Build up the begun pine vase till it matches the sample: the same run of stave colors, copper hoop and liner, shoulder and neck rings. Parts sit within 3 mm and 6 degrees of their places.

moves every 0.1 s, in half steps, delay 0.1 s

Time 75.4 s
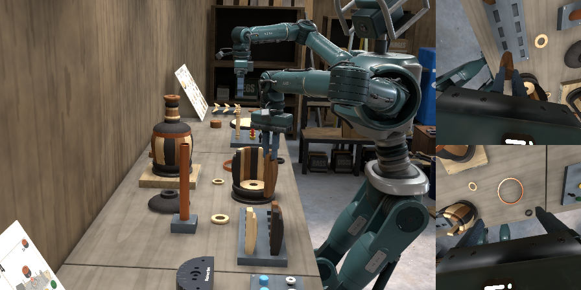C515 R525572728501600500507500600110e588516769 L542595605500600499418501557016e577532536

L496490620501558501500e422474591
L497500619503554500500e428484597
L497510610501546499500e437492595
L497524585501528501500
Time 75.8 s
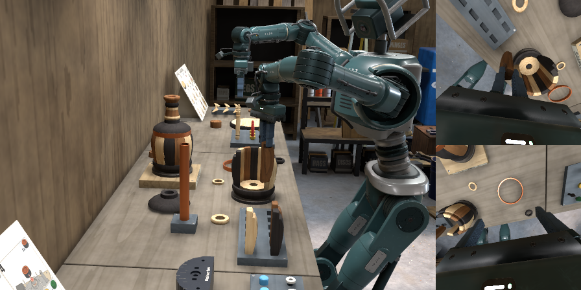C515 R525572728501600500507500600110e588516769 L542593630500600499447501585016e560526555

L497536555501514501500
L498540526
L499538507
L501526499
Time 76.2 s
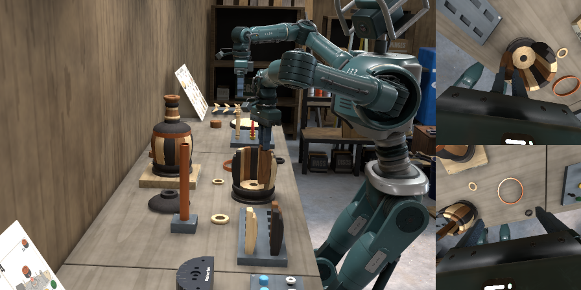C515 R525572728501600500507500600110e588516769 L541600640500600500455500590016e552528567

L501512499
hold
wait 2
L499502501
L500504506
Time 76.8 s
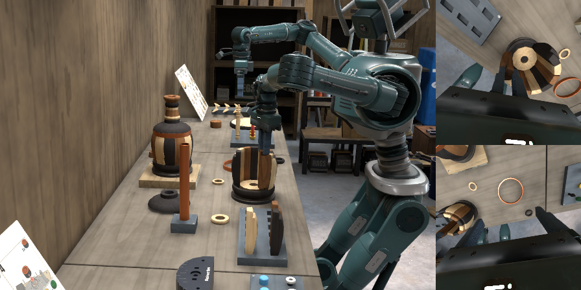C515 R525572728501600500507500600110e588516769 L541603640500600500455500589016e552530567

L502506507
L502506507
L502508507
L502510507
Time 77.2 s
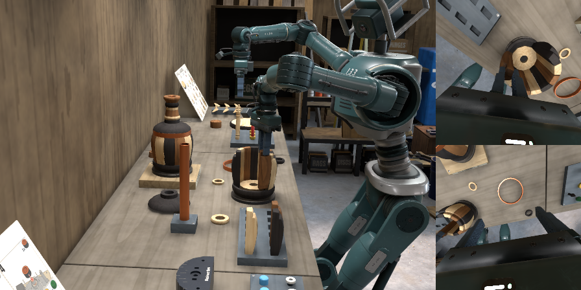C515 R525572728501600500507500600110e588516769 L541604641500600500455500589016e551530569

L502510504
L501512501
L500512500
L500512500
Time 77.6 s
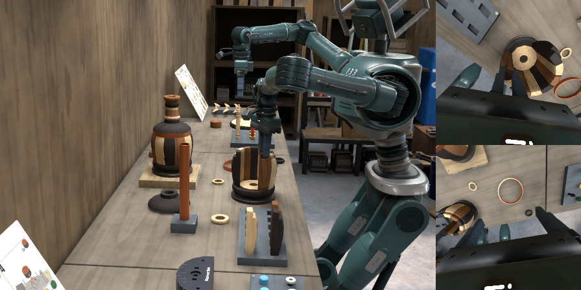C515 R525572728501600500507500600110e588516769 L542606642500600500455500589016e550531570

L500512500
L500512500
L499508499
hold
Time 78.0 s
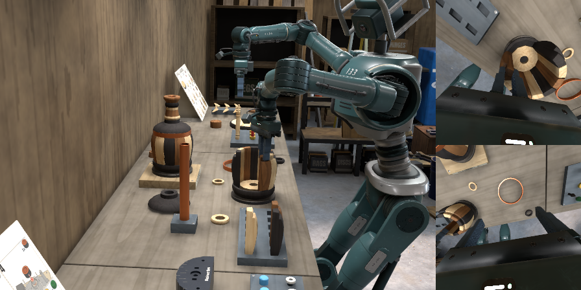C515 R525572728501600500507500600110e588516769 L542609642500600500455500589016e550533570

hold
hold
L501502499500500500518
hold
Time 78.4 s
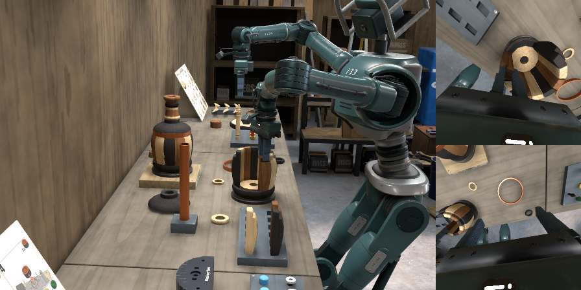C515 R525572728501600500507500600110e588516769 L542609642500600500455500589016e550533570

hold
hold
hold
hold
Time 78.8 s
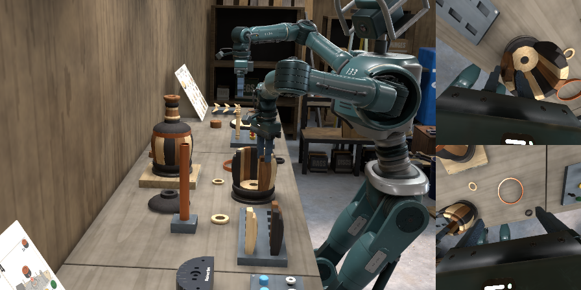C515 R525572728501600500507500600110e588516769 L542609642500600500455500589034e550533570

L500488500
L500464500e507474498
L500450486
L499452460499496501500
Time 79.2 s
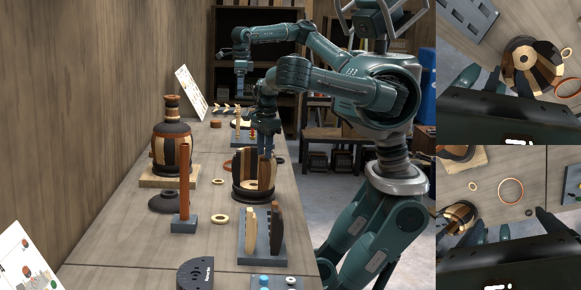C515 R524572728501600500507500600110e588516769 L542605641500600500455500589034e550531570

L500462428500486500500
L497470398499474499500
L498478380499464499500e572502395
L499486373500458500500e585510396
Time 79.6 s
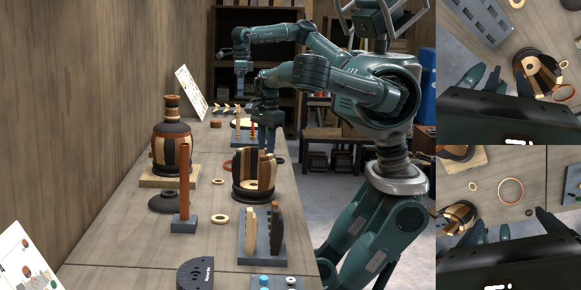C515 R525572728501600500507500600110e588516769 L541597625500600500444500583034e558528556

L501492371500454500500e591520404
L499496373499454499500
L499500373499452499500
L499502373499452499500
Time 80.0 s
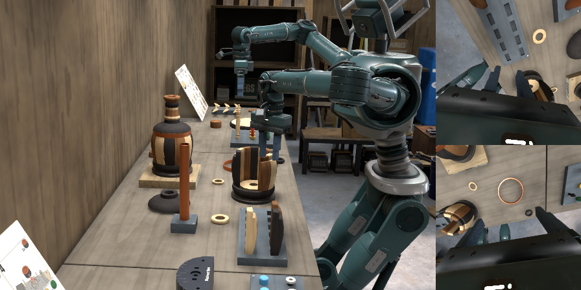C515 R525572728501600500507500600110e588516769 L541595598500600501420500560034e577532535

L499506370499452499500
L499510370499452499500
L498514371497454500500
L498518371497456500500
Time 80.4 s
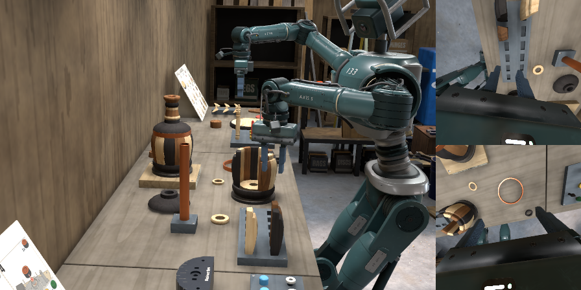C515 R525572728501600500507500600110e588516769 L541597571500600501404500530034e597542524

L498526380499464499500
L500536395499476499500
L499540425497488500500
L499542460
